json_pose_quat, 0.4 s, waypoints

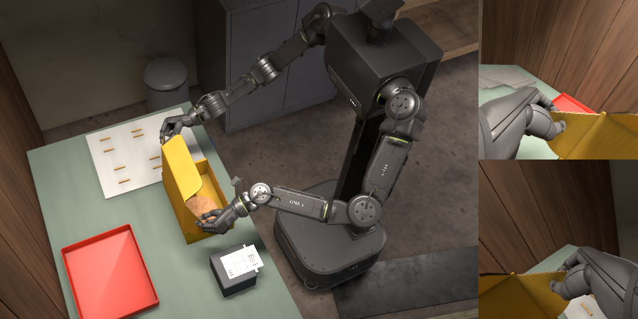R 694 -173 201, 71 53 -47, 59 -80 0, 0, tips 13 34 103, 14 47 105, 6 37 60, -8 34 54, -18 33 49. L 704 143 201, 67 -57 -46, -65 -76 0, 0, tips 12 -35 102, 14 -46 105, 5 -36 59, -8 -34 53, -18 -33 48. Base. Camera 941 840 1547, -27 -51 -82, -90 42 3
{"right": {"position": [0.694, -0.173, 0.201], "rotation": [0.162, -0.814, -0.267, -0.489], "gripper": 0.000, "thumb": [0.013, 0.034, 0.103], "index": [0.014, 0.047, 0.105], "middle": [0.006, 0.037, 0.060], "ring": [-0.008, 0.034, 0.054], "little": [-0.018, 0.033, 0.049]}, "left": {"position": [0.704, 0.143, 0.201], "rotation": [0.179, 0.803, -0.295, 0.485], "gripper": 0.000, "thumb": [0.012, -0.035, 0.102], "index": [0.014, -0.046, 0.105], "middle": [0.005, -0.036, 0.059], "ring": [-0.008, -0.034, 0.053], "little": [-0.018, -0.033, 0.048]}, "base": [0.000, 0.000, 0.000]}

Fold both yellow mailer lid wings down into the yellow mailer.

{"right": {"position": [0.678, -0.140, 0.202], "rotation": [0.120, -0.816, -0.180, -0.536], "thumb": [0.014, 0.040, 0.101], "index": [0.015, 0.035, 0.100], "middle": [0.006, 0.036, 0.055], "ring": [-0.008, 0.034, 0.051], "little": [-0.017, 0.033, 0.048]}, "left": {"position": [0.685, 0.110, 0.201], "rotation": [0.137, 0.809, -0.209, 0.532], "thumb": [0.015, -0.041, 0.100], "index": [0.016, -0.034, 0.100], "middle": [0.005, -0.036, 0.055], "ring": [-0.008, -0.034, 0.050], "little": [-0.017, -0.033, 0.045]}}
